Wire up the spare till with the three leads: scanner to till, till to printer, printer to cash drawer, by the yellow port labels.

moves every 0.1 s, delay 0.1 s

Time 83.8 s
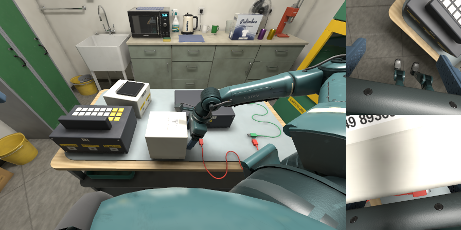C546 R514621333474597500501501600092e597541323 L395548300487597523587500549105e378512217 E471545

R474497501
R475497501
R478497501
R482498501
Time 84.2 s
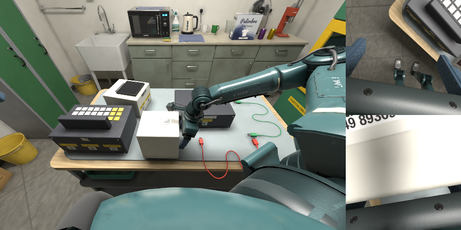C546 R507620333474597500501501600092e590539328 L395548300487597523587500549105e378511217 E471545

R487498500
hold
hold
R492498501501500502500
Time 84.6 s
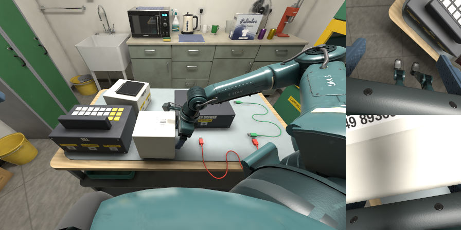C546 R506620333474597500501501600092e589539329 L395548300487597523587500549105e378511217 E471545

hold
hold
R495498500 L498496500
R497497500 L498490500500499500500
